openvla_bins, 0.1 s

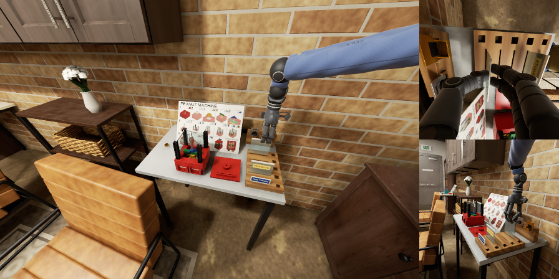R 306 -1 770, -2 85 53, -26 51 -82, 0, tips 0 -10 176, 15 10 178, -15 10 178. Base. Head 4 37. Camera 586, -1 -80 -60

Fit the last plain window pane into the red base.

117 124 122 128 138 136 0 128 128 128 128 128 128 128 128 128 128 128 128 128 128
